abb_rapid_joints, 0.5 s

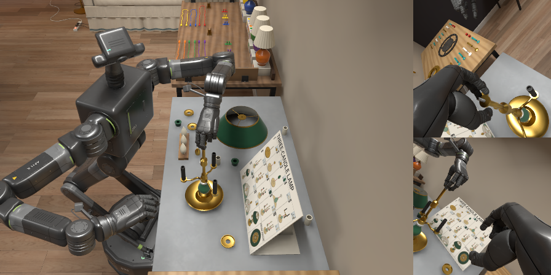R joints 96 113 -90 113 164 -58 -80, 323 -373 341, 36 54 -76, 42 64 65, 28, tips 15 17 124, 15 76 126, 7 44 74, -10 41 66, -21 39 59. L joints 98 27 -73 109 102 -70 -4, 374 -33 338, 0 1 -100, -6 100 1, 24, tips 15 -28 124, 24 -66 126, 6 -66 125, -10 -43 56, -22 -42 51. Torso joints 259. Base. Camera 681 -864 1197, -24 69 -69, 94 33 0
T_ROB_R: MoveAbsJ [95.8,113.0,-90.0,113.1,163.9,-57.9,-79.9], vmax, fine, tool0;
T_ROB_R: g_MoveTo 27.5;
T_ROB_R: Set_thumb [15.3,17.3,124.4];
T_ROB_R: Set_index [14.9,75.8,125.6];
T_ROB_R: Set_middle [6.6,43.8,73.8];
T_ROB_R: Set_ring [-9.8,40.7,65.7];
T_ROB_R: Set_little [-21.2,39.3,59.3];
T_ROB_L: MoveAbsJ [98.3,27.5,-73.1,108.7,102.0,-69.9,-3.6], vmax, fine, tool0;
T_ROB_L: g_MoveTo 23.6;
T_ROB_L: Set_thumb [14.7,-27.7,124.1];
T_ROB_L: Set_index [24.1,-66.4,125.9];
T_ROB_L: Set_middle [5.9,-66.2,125.1];
T_ROB_L: Set_ring [-10.5,-43.2,56.3];
T_ROB_L: Set_little [-22.1,-41.6,51.0];
Set_torso [258.8];
Set_base [0.0,0.0,0.0];

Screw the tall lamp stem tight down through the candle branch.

T_ROB_R: MoveAbsJ [95.8,113.0,-90.1,113.0,163.9,-58.0,-80.0], vmax, fine, tool0;
T_ROB_R: g_MoveTo 27.3;
T_ROB_R: Set_thumb [15.1,17.1,124.4];
T_ROB_R: Set_index [14.9,75.9,125.6];
T_ROB_R: Set_middle [6.6,43.4,73.1];
T_ROB_R: Set_ring [-9.8,40.7,65.8];
T_ROB_R: Set_little [-20.9,39.4,59.4];
T_ROB_L: MoveAbsJ [111.3,22.8,-83.1,121.7,75.6,-81.0,72.9], vmax, fine, tool0;
T_ROB_L: g_MoveTo 25.3;
T_ROB_L: Set_thumb [14.8,-27.5,124.2];
T_ROB_L: Set_index [24.1,-67.2,124.9];
T_ROB_L: Set_middle [5.8,-66.5,125.1];
T_ROB_L: Set_ring [-9.9,-41.0,64.8];
T_ROB_L: Set_little [-20.9,-39.5,59.7];
Set_base [0.1,0.0,0.0];
